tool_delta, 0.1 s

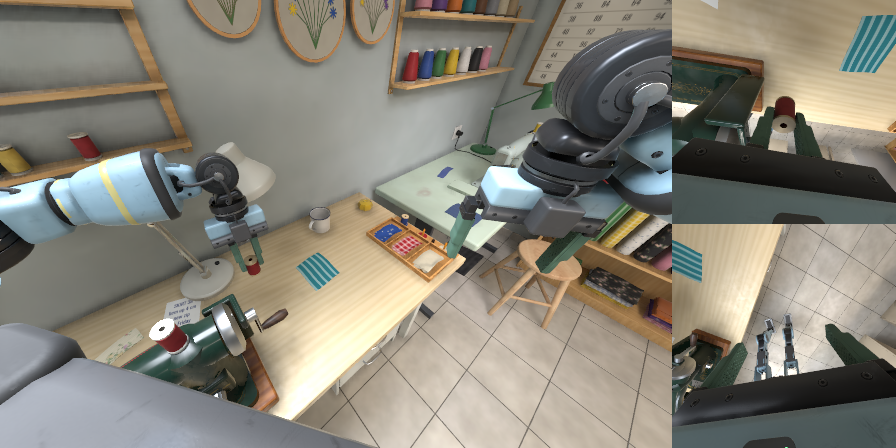R 231 240 214, 0 100 0, 97 0 -23, 110. L -194 399 334, 14 97 -22, 84 1 55, 28. Base. Camera 652, 0 65 76, 100 0 0

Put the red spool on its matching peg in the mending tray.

R500500500 L500500500500500500495 B501499500
